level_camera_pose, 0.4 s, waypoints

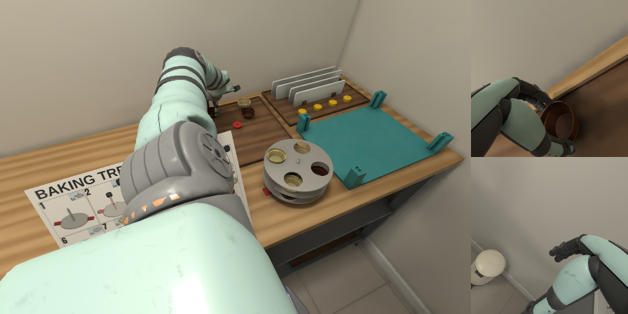R 575 228 -424, 0 100 0, 92 0 39, 81, tips 13 -10 103, 18 89 104, 3 90 105. L -116 573 763, 0 100 1, 63 1 -77, 52, tips 13 -7 104, 18 -72 105, 3 -72 105. Base. Head 67 48. Camera 612, -2 75 66, 100 2 0
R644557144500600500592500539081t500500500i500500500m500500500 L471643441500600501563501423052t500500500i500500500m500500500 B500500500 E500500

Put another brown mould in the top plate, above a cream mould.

L473633438500600501563501423038t500493500i500505500m500503500
